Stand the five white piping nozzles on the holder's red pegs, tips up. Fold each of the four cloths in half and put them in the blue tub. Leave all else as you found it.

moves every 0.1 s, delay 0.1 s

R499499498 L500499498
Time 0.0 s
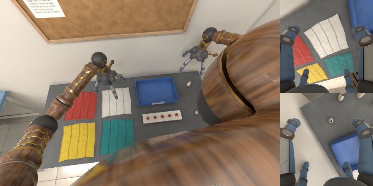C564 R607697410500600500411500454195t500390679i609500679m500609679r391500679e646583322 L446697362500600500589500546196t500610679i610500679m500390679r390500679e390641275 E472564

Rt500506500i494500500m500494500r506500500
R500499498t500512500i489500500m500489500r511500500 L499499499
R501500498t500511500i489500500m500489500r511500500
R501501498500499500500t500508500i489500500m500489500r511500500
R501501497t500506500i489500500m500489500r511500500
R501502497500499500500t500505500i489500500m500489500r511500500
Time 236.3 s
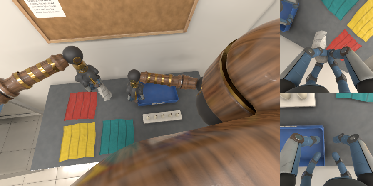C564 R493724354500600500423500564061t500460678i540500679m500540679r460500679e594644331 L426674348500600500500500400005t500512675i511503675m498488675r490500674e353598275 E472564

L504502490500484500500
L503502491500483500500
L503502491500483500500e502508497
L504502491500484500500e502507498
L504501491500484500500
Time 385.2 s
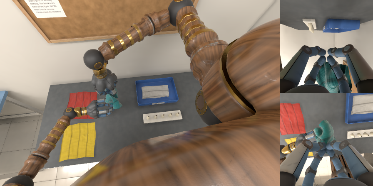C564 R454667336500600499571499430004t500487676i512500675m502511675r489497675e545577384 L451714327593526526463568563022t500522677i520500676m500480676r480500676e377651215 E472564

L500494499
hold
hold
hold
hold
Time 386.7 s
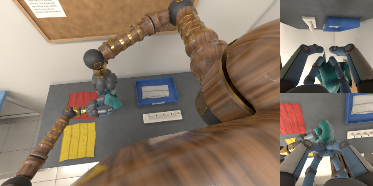C564 R455666336500600499571499430004t500487676i512500675m502511675r489497675e545577384 L451711327593526526463568563032t500526679i525500679m500475679r474500679e376650214 E472564

hold
hold
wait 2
R501497499 L501499499501500500500t500502500i502500500m500498500r498500500
R501493499 L501500499501500498500
R501488499 L500500499501500497500i502500500m500498500
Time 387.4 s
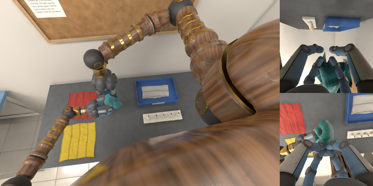C564 R454666336500600499571499430004t500487676i512500675m502511675r489497675e545577384 L450711327593526526463568564033t500526679i526500679m500474679r474500679e376650214 E472564

R501484499 L499499499501500496500
R502480500 L499500499502500494500
R502477500 L499500498502500492500
R501474499 L499500498503499491500
R501473499e498483501 L499499498503499491500
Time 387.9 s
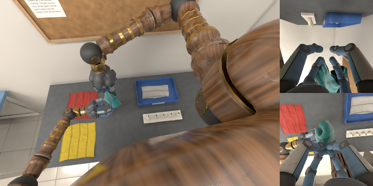C564 R455657336500600500571500430004t500487676i512500675m502511675r489497675e546572384 L450711327595516527470570565036t500528679i528500679m500472679r472500679e381654214 E472564

R501474499e499484501 L500499498503500490500
R501477499e501487501 L499499499503500490500
R501482499 L500499499503500490500e519511512
R501486499 L501498500503500490500e525514511
R501488499 L502497500503499490500e528513512
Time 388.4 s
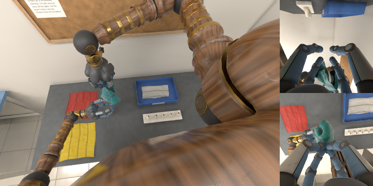C564 R455644336500600500571500430004t500487676i512500675m502511675r489497675e546564385 L449710326596496528483570569036t500528679i528500679m500472679r472500679e390659218 E472564

R501490499 L502496499503499490500e526511513
R501492499 L502494498503500490500e519507513
R501493499 L503491499503500490500
R501493499 L502489500503500491500
R501494499 L503487500503500490500
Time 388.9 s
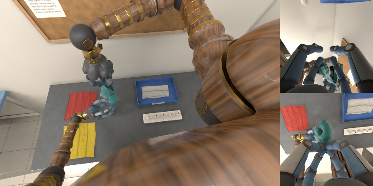C564 R454639336500600500571499430004t500487676i512500675m502511675r489497675e545562385 L449707327593476528495568573036t500528679i528500679m500472679r472500679e402664222 E472564

R501494499 L503485499503500490500
R501495499 L504484499503499490500e518505508
R501496499 L504484499503499491500e518505507
L505486499503500492500e511503507
L503488499502500493500e504502506
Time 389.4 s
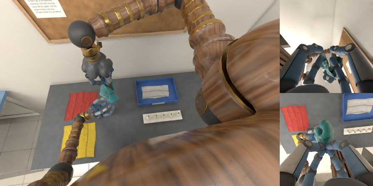C564 R454637336500600499571499430004t500487676i512500675m502511675r489497675e546560385 L450699327587459527507564576036t500528679i528500679m500472679r472500679e410667225 E472564

R500499499 L503489499502500494500
L502492499501500496500
L502494499501500498500
R501499498
hold
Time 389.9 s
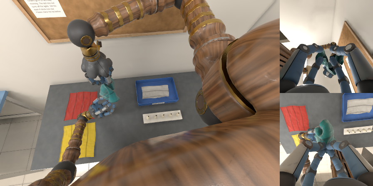C564 R454636336500600499571499430004t500487676i512500675m502511675r489497675e546560385 L451694327583450526512561578036t500528679i528500679m500472679r472500679e412668226 E472564

hold
hold
hold
hold
L500499497
